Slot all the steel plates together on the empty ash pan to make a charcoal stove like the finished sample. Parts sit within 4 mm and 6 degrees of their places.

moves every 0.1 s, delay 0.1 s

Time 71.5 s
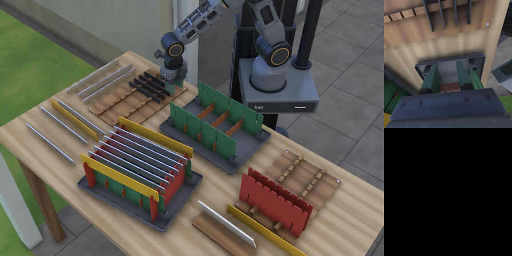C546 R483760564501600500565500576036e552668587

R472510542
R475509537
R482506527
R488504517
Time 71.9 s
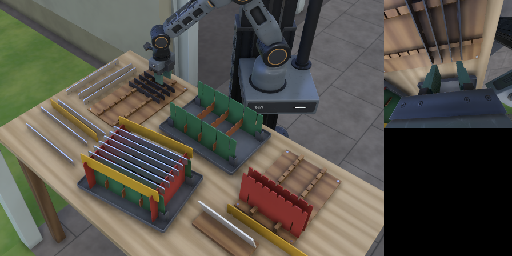C546 R472764582501600500565500576036e543672591

R495502508
R498501502
hold
hold
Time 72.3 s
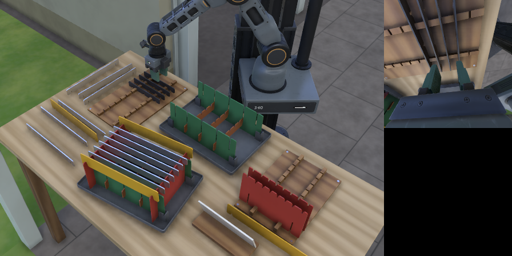C546 R468766587500600500565500576036e540673593

hold
R496504504500500500480
R491509508
R486516512500500501500
R484521513
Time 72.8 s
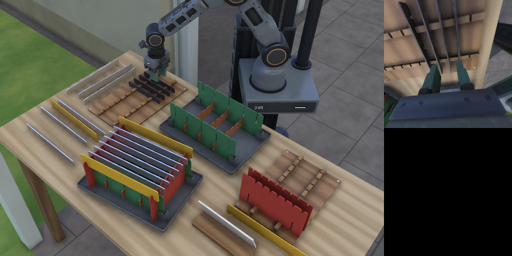C546 R467768588501600500565500576031e538674593

R488523510
R493521506
R498517502
R500513500
